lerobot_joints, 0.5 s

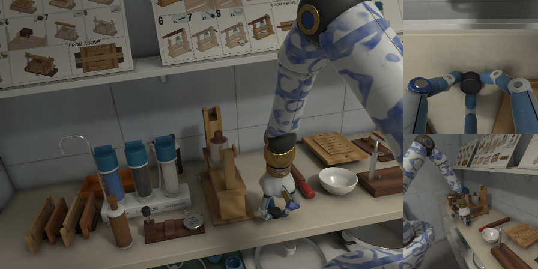R joints -23 37 -13 120 17 16 -59, 480 76 17, 15 -2 -99, 55 83 7, 34, tips 0 -25 147, 21 13 147, -21 12 146. Torso joints 536. Camera -132 354 585, 89 -14 -43, -20 -97 -11
{"j1.pos": -23.0, "j2.pos": 36.7, "j3.pos": -13.0, "j4.pos": 120.3, "j5.pos": 17.2, "j6.pos": 16.1, "j7.pos": -59.4, "grip.pos": 24, "thumb_x.pos": 0.0, "thumb_y.pos": -25.4, "thumb_z.pos": 146.8, "index_x.pos": 21.5, "index_y.pos": 12.5, "index_z.pos": 146.6, "middle_x.pos": -21.4, "middle_y.pos": 12.3, "middle_z.pos": 146.5, "t1.pos": 535.6}

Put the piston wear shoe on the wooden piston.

{"j1.pos": -22.6, "j2.pos": 37.1, "j3.pos": -12.5, "j4.pos": 120.4, "j5.pos": 17.4, "j6.pos": 15.4, "j7.pos": -59.6, "grip.pos": 8, "thumb_x.pos": 0.0, "thumb_y.pos": -10.7, "thumb_z.pos": 140.9, "index_x.pos": 5.4, "index_y.pos": 2.8, "index_z.pos": 139.1, "middle_x.pos": -4.7, "middle_y.pos": 2.9, "middle_z.pos": 138.3, "t1.pos": 535.3}
